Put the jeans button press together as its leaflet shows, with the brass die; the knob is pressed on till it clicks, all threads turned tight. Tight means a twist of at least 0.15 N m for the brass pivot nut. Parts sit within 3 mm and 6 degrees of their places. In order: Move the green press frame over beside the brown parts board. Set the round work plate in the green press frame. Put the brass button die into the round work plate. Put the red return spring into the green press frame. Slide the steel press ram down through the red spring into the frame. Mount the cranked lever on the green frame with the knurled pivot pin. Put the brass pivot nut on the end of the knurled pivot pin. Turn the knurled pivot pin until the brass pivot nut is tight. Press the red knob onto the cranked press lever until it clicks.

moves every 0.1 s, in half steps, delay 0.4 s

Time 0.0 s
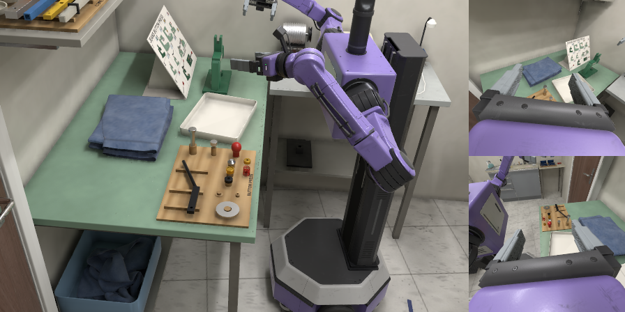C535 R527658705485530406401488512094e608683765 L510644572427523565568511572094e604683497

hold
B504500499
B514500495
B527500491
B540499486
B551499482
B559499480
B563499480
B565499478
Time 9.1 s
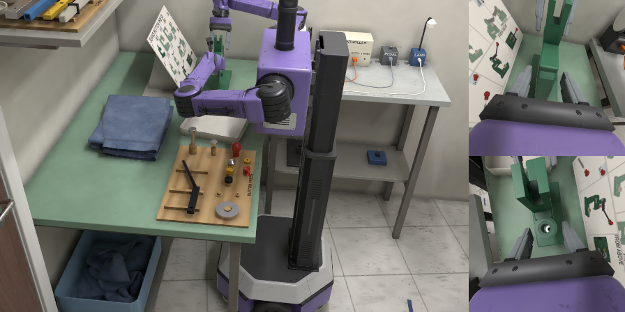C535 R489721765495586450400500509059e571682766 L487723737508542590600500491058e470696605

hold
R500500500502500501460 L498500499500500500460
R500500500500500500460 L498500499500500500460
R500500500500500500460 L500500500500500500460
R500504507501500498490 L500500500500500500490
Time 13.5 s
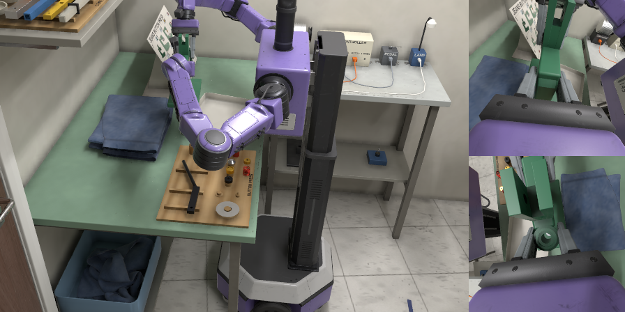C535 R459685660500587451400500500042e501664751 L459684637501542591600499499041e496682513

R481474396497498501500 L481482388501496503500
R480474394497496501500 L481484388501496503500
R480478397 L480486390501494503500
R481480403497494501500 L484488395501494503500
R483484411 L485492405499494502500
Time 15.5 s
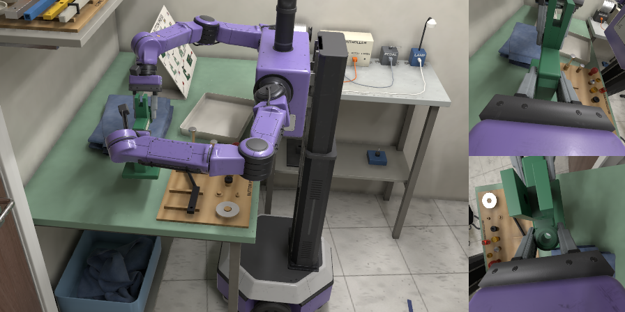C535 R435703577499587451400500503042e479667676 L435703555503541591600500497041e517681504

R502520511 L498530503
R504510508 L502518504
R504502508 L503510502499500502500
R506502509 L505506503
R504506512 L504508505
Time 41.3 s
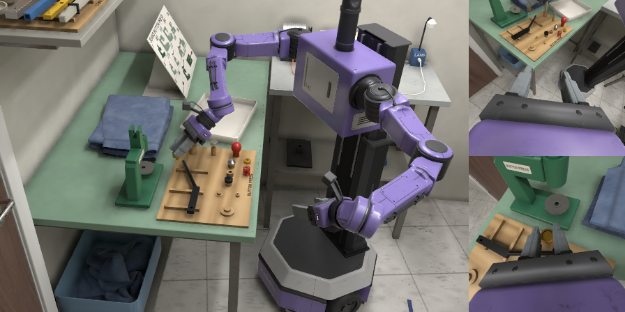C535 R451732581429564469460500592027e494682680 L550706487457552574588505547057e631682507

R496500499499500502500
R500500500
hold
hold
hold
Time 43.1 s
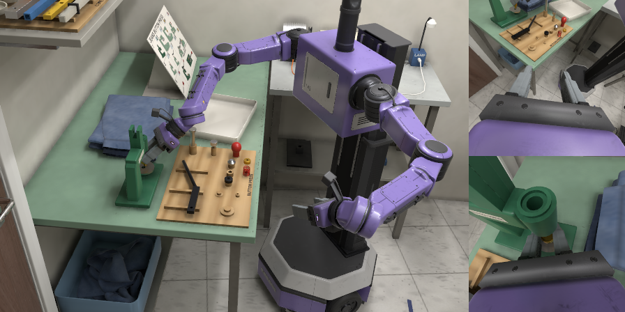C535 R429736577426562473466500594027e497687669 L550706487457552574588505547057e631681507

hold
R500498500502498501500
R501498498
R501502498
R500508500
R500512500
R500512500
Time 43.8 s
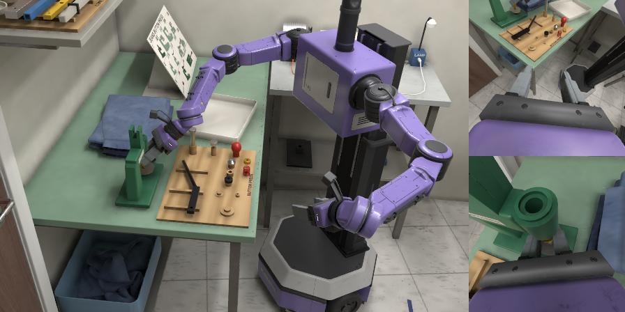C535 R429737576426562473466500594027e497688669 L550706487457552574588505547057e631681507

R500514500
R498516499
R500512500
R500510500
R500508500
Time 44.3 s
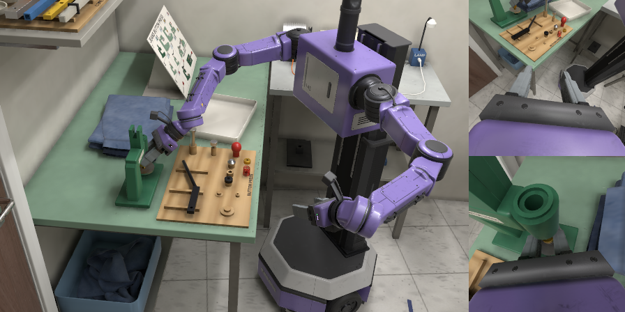C535 R429739576426562473465499594027e497689669 L550705487457552574588505547057e631681507

hold
hold
R500502500500500500510
hold
hold
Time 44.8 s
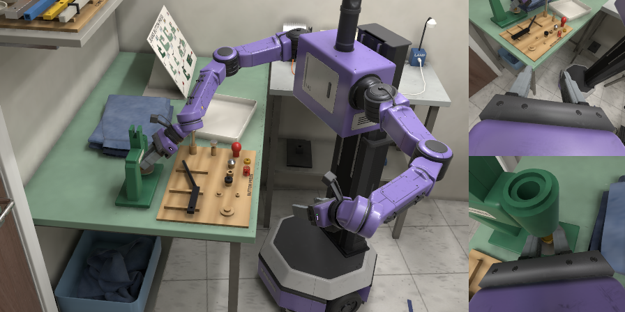C535 R429741576426562473465500594027e497690668 L550705487457552574588505547057e631681507

hold
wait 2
R514488505
R529476510
R549460516
R566456520501498498500
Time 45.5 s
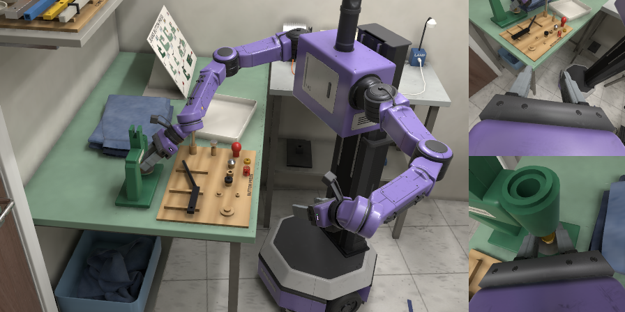C535 R429741576426562473465500594037e497690668 L550705487457552574588505547057e631681507

R591460523499496497500
R611474522501496496500
R625490519500494493500
R631502514502494494500e496486527
R634508509502490494500
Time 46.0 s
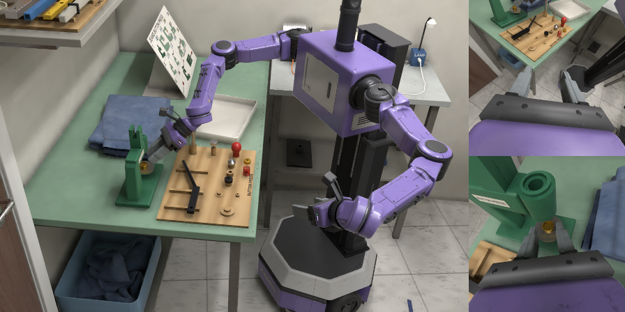C535 R440734580427562472464500593037e495684676 L550705487457552574588505547057e631681507

R635512504502486497500
R634506501501482498500
R635500500503476499500
R635488500503472502500
R634478501506466502500
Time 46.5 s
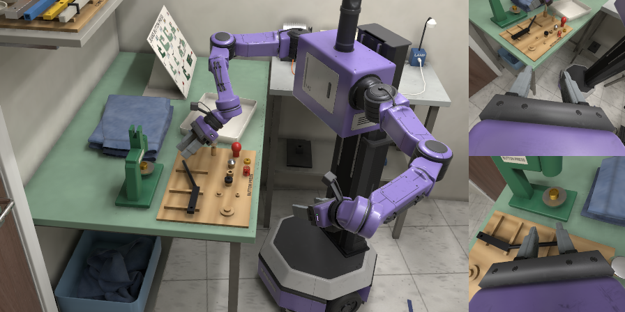C535 R468733583431564467458501591037e493680682 L550706487457552574588505547057e631682507

R632468505506464502500
R630462508507464500500
R620466511505466496500
R610480512504472493500
R586506508504478491500
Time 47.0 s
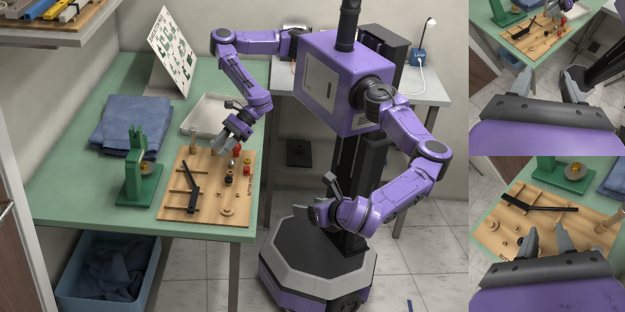C535 R497730583438564455440498580037e494675681 L550706487457552574588505547057e631682507

R562532501504484491500
R532546492503490492500
R512544489501494496500
R500530493
R499514497
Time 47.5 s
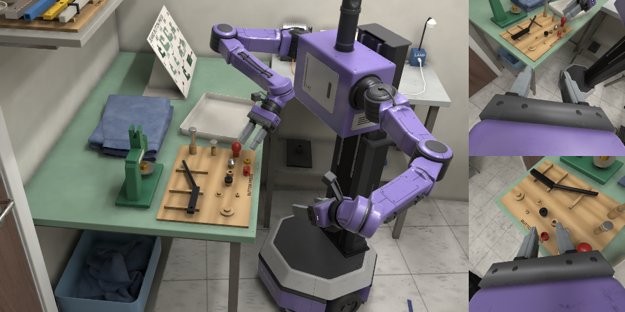C535 R518728586451568446425499566037e494673680 L550705487457552574588505547057e631682507

hold
hold
hold
hold
hold
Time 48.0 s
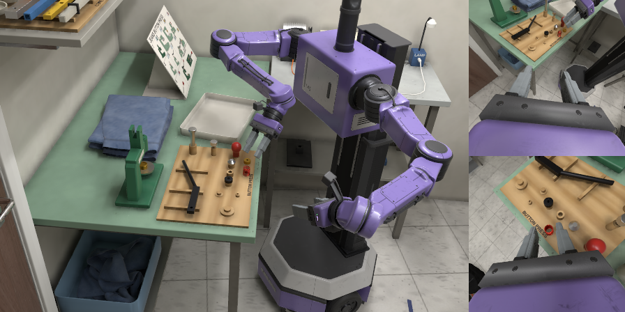C535 R520734584454569445423500564037e494677678 L550706487457552574588505547057e631682507

R494518494
R488536489
R484554484
R483558482
R486556485
R489546488
R494528494
hold
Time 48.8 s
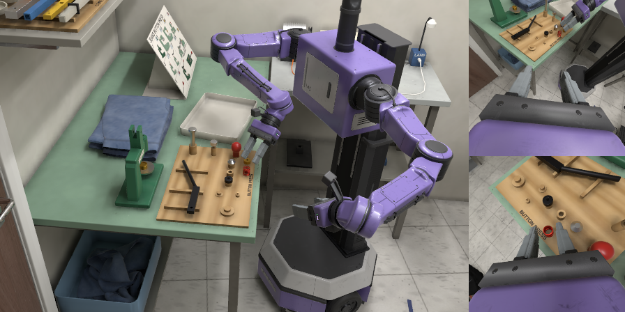C535 R518742582454570445423500564037e494682677 L550706487457552574588505547057e631682507

R500502500
hold
hold
R499500502500500500464
hold
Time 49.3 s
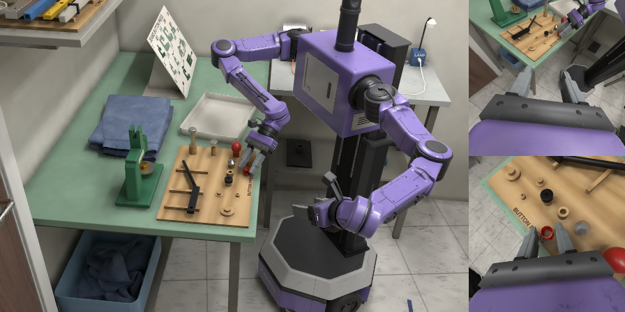C535 R516748580454569445423500564037e495685675 L550706487457552574588505547057e631682507

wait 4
R500480500
R497458501
R483432500501498498500
R464420500
R432422500501496498500
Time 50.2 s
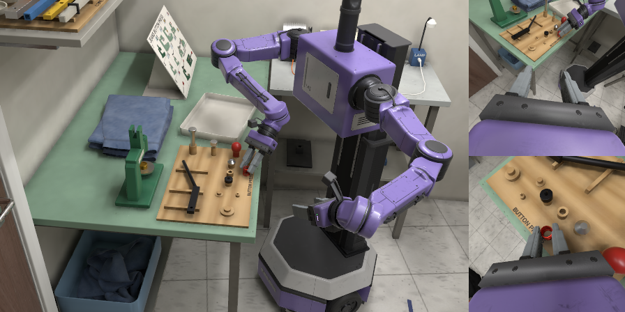C535 R516748580454569445423500564023e495685676 L550706487457552574588505547057e631682507

R407436502501494498500e494484566
R384454504504494498500
R372464503503494499500
R368470502503494499500
R368468502500494500500
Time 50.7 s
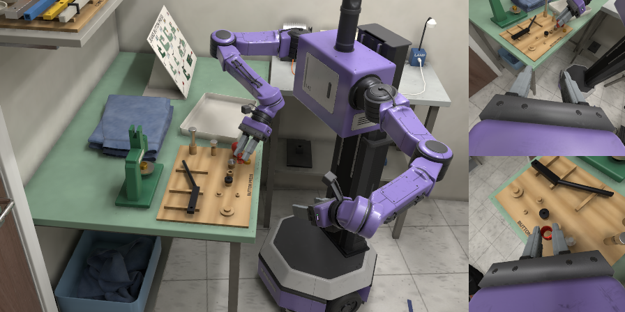C535 R506732580456570445422500562023e493678684 L550705487457552574588505547057e631682507

R370462504500494500500
R372452503499496502500
R377442504499494502500
R381434501498494503500e502488501
R384430501498494503500e502488494
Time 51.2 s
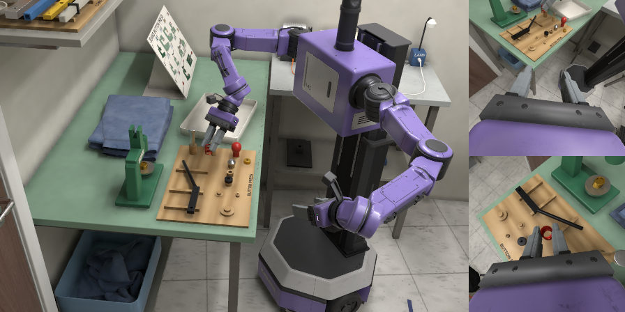C535 R478725580459572444419499559023e493677694 L550706487457552574588505547057e631681507

R387426499496494502500e499492480
R389424497497494501500
R394432493497492501500
R405458491497492501500
R420484487496494502500
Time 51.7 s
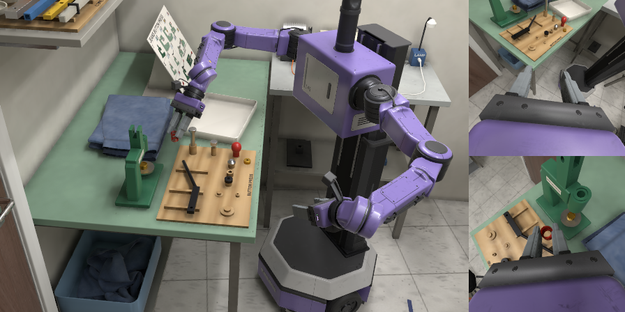C535 R452711580460571442417499555023e493674694 L550706487457552574588505547057e631682507

R444512486497496501500
R467528488
R486526493
hold
hold
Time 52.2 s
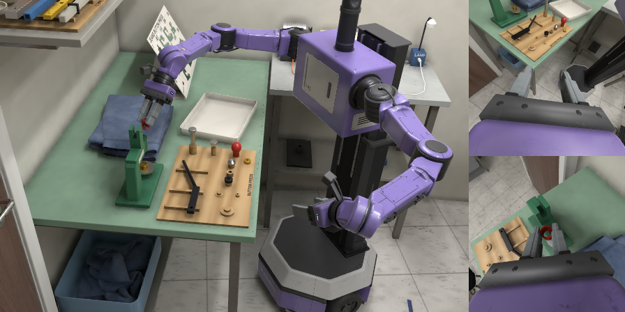C535 R432703577464570438414500551023e494673684 L550706487457552574588505547057e631682507

hold
hold
hold
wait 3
R500502500
R500506500499498502500
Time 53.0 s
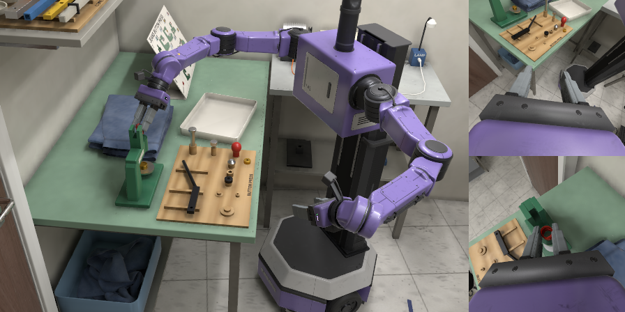C535 R430706576464570438414500550023e494675682 L550706487457552574588505547057e631682507

R500512500
R500514500
R500512500
R500512500
R500510500
R502510501
R502508501
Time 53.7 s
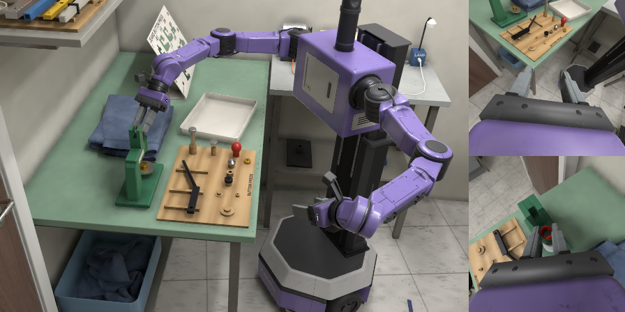C535 R430709576464569437413500550023e493677682 L550706487457552574588505547057e631682507

hold
hold
R498502499500500500510
R498502499500500500507
hold
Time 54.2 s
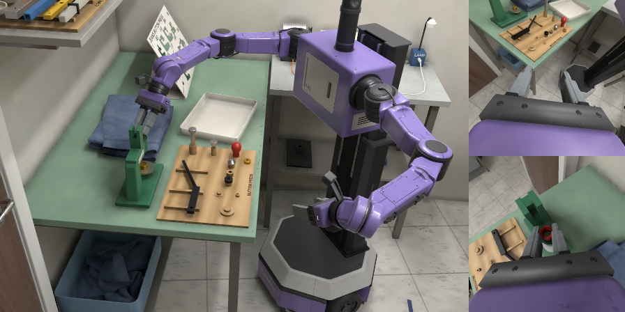C535 R430710576464569437413500550023e493677683 L550705487457552574588505547057e631682507

hold
R502498501
hold
hold
hold
hold
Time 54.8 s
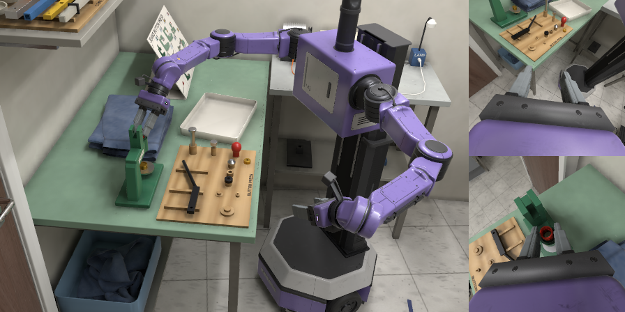C535 R430711576464569437413500550030e493678682 L550706487457552574588505547057e631682507

hold
R507486512500500500511
R515472525
R527456542
R536452553501502498500
R555466561503506499500
R573492564503512499500
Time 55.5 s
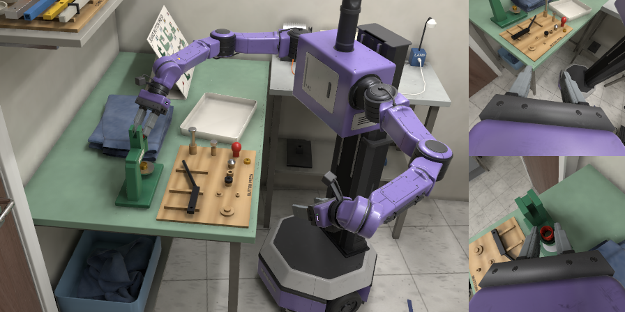C535 R431709577464569437413500550041e493676685 L550706487457552574588505547057e631682507

R588522567503518499500
R597536571501522498500
R602536574499524497500e522502585
R602524578499526497500e524506582
R600512580499522497500
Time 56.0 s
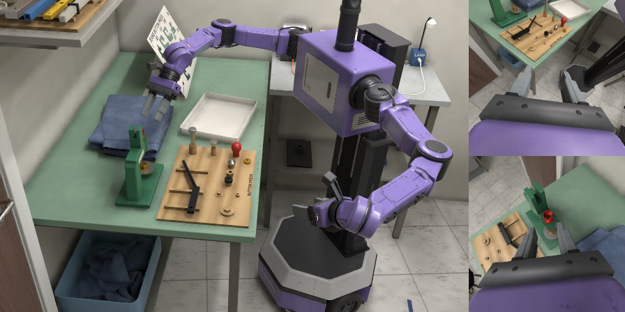C535 R441703589461569440416499554041e494672702 L550706487457552574588505547057e631682507

R594506578501518498500
R581510567500514500500
R563520550500510500500
R537532527
R515538510
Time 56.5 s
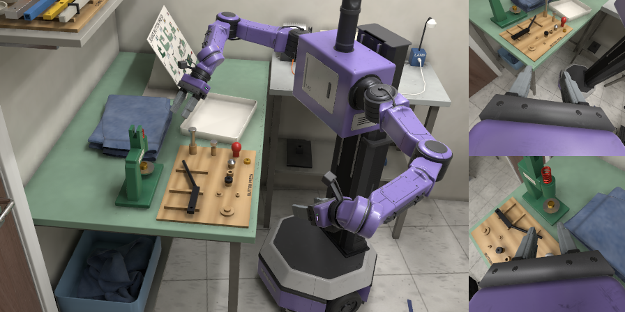C535 R463708606451569447426500567041e500672720 L550705487457552574588505547057e631681507

R502528501501502498500
R500516500
hold
hold
hold
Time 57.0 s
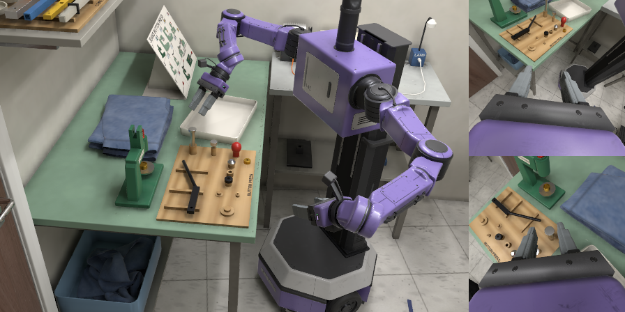C535 R473713614448569449430500571041e502674726 L550705487457552574588505547057e631681507

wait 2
R493516496
R486534488
R481554485
R481560482
R484556484
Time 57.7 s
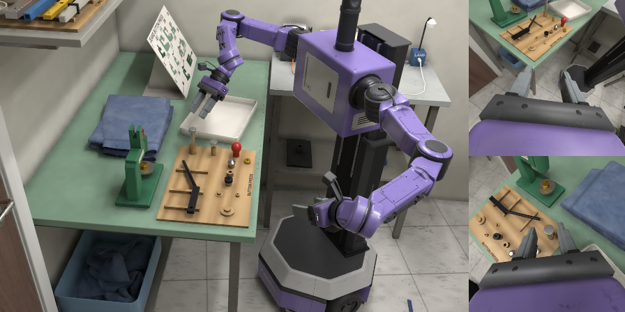C535 R473715614448569450431500572041e502674725 L550706487457552574588505547057e631681507

R488546489
R494530494
hold
hold
hold
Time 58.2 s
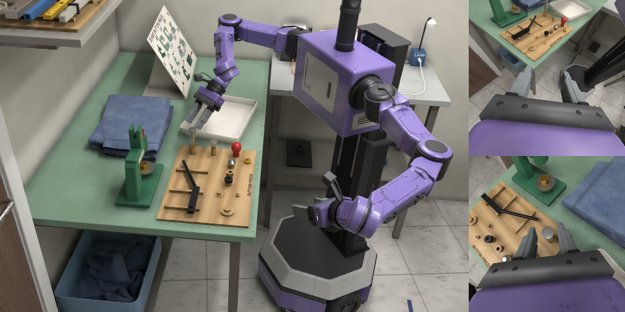C535 R469726611448570450431500572041e500678721 L550706487457552574588505547057e631681507

R500500500502500501460
hold
hold
hold
hold
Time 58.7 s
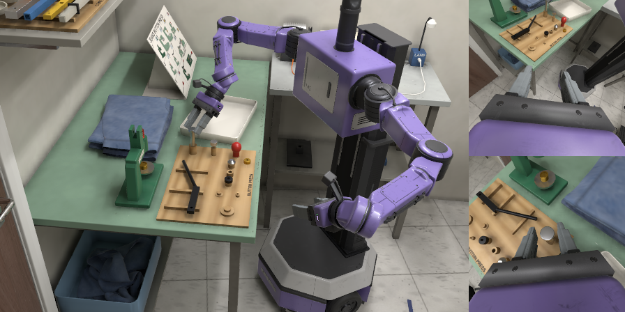C535 R469728610448569450431500572041e499679721 L550706487457552574588505547057e631681507

hold
R499482502
R499462502
R500438500
R500426500
R493416496500498500500
R485410487500494500500
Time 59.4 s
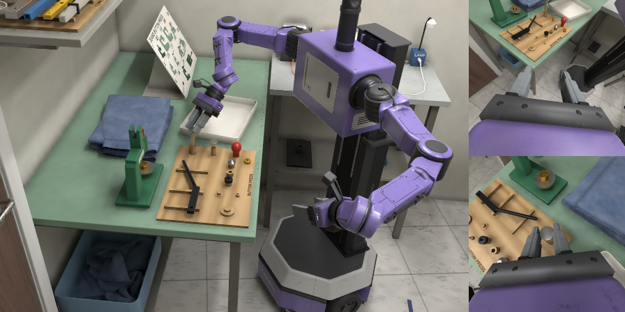C535 R468727610448570450431500572027e499678721 L550706487457552574588505547057e631681507

R464410471503490499500e492470473
R448414455506488499500e484474453
R431424441507486500500e479476435
R421432435507484500500
R416438431504480501500
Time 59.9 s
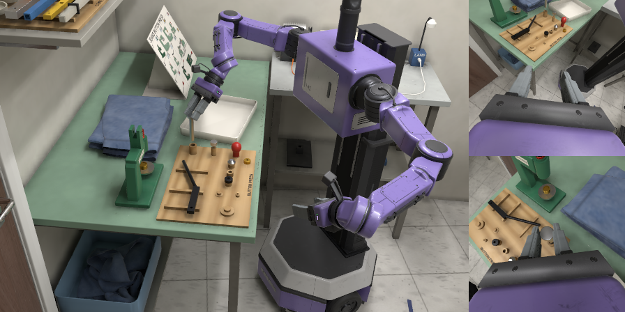C535 R467711609449570450429500571027e500671720 L550705487457552574588505547057e631681507

R414440430501476498500
R419432433497474498500
R424422437493474500500
R433416442492476502500
R438422446491480503500
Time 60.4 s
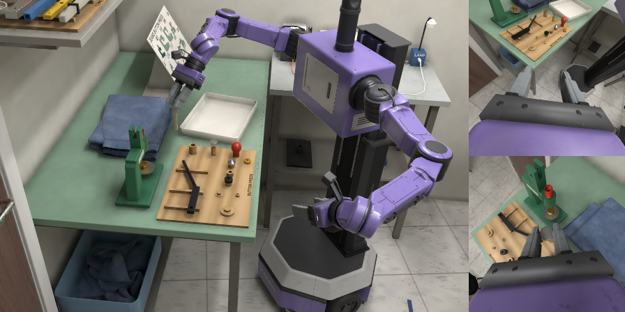C535 R451695596457574448421497561027e495666703 L550706487457552574588505547057e631682507

R447442450492484504500
R454470454494490506500
R466500465497494505500
R477520477498496503500
R489520488
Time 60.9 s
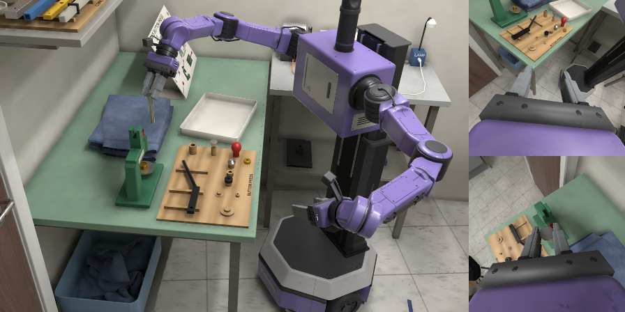C535 R436679582468571438411500546027e495662684 L550706487457552574588505547057e631682507

hold
hold
hold
hold
R501500503
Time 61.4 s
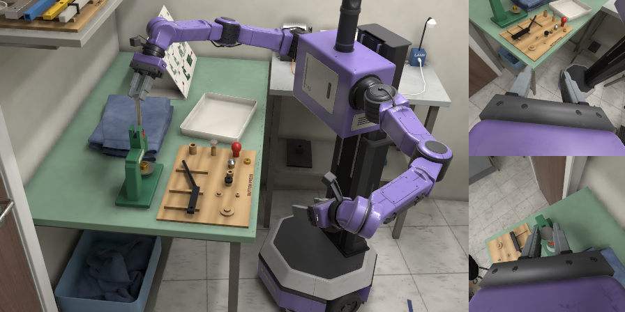C535 R430680575470569435409499542027e496664676 L550706487457552574588505547057e631682507

hold
hold
hold
hold
hold
hold
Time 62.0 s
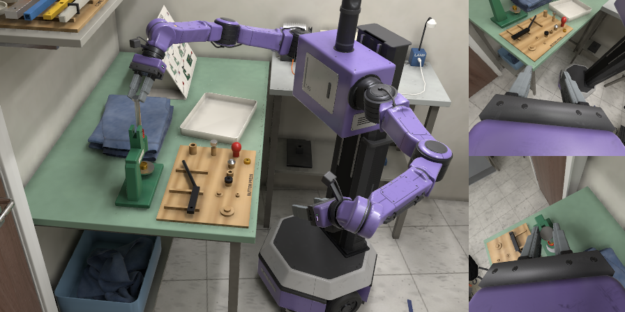C535 R430680576469569435409499542027e496664676 L550706487457552574588505547057e631682507

R500502500
R502508501
R502512501498500499500
R502512501
R500512500
R499512502
R499514502
R501512503
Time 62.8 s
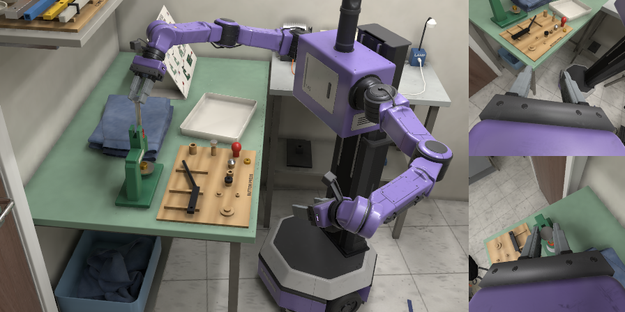C535 R430682576470569434409500542027e496665677 L550706487457552574588505547057e631682507

R502516501
R500520500
R498500499501500498500 B500500500
hold
hold
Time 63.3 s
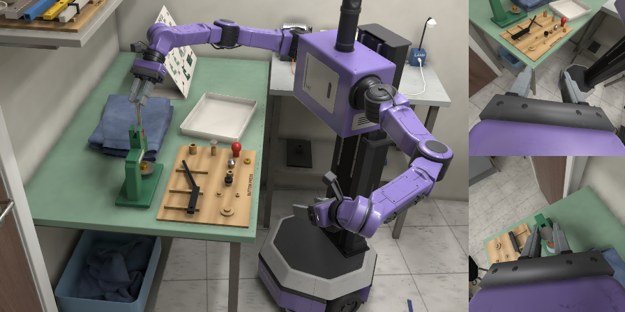C535 R431683576469568434409499542027e495666678 L551705487457552574588505547057e631682507

hold
hold
hold
hold
hold
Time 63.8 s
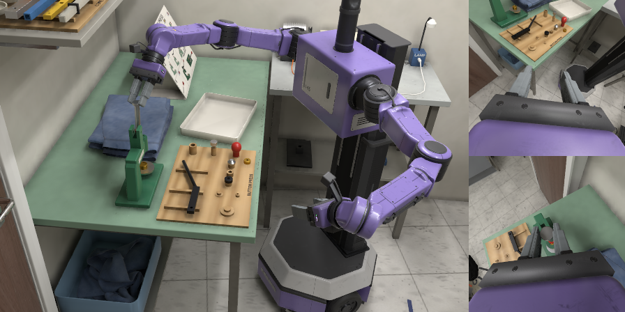C535 R430684575470569434409500542027e496666677 L550706487457552574588505547057e631682507

hold
R501496503502500501500
R501498503
R499504502
R500508500
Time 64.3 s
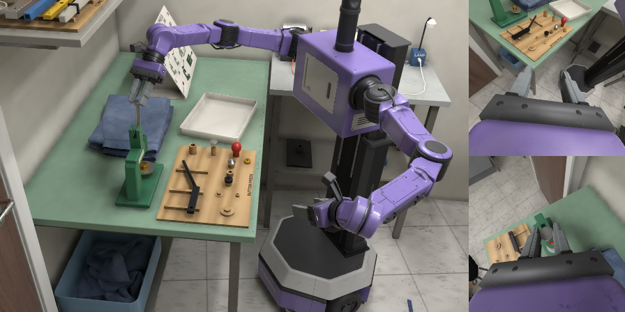C535 R430684576470569434409500542027e496666677 L550706487457552574588505547057e631682507

R502512501
R502512501
R502512501
R500510500
R500510500
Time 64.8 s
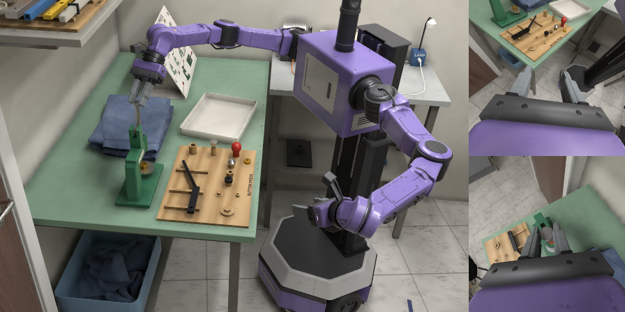C535 R430685576469569435409499542027e496666677 L550706487457552574588505547057e631682507

R500510500
R501512503
R501512503
R502512501
R502512501
